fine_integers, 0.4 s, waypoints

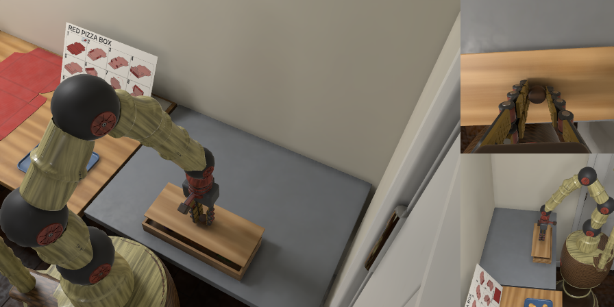R 343 -148 103, 2 0 -100, -16 -99 -1, 28. Base. Camera -272 -452 1253, 59 21 -78, 34 -94 0
34315,-14754,10257,-31248,2462,-375,2809,0,0,0

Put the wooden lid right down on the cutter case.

34326,-14750,9994,-31263,2466,-378,2123,-1,-7,0
